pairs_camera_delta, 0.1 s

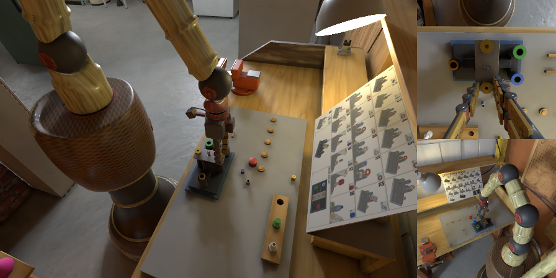R 38 50 763, 8 67 74, 29 -73 62, 29. Base. Camera 1522, -8 -67 -74

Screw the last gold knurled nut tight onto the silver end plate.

position x=+0 y=+0 z=+1 rotation rx=-2.0 ry=-17.3 rz=-19.3 | base forward=+0 left=+0 turn_left=+0.0
